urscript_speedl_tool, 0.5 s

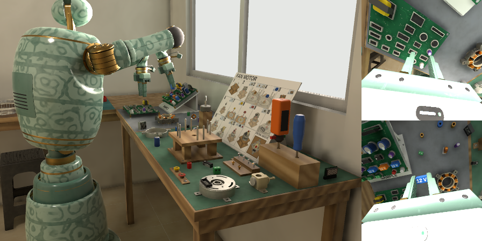R -46 210 1657, 30 95 11, 34 0 -94, 27. L -219 273 1732, 0 100 1, 59 1 -81, 34. Base. Camera 389, 0 24 97, 100 1 0

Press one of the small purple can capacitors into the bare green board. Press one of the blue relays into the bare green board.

speedl(in_tool([-0.159, -0.079, 0.025, 0.00, 0.00, 0.00]), a=5) # right
rq_move(253) # right
speedl(in_tool([0.065, -0.138, -0.109, 0.01, -0.01, -1.41]), a=5) # left
rq_move(176) # left
set_base([0.000, 0.000, 0.000])
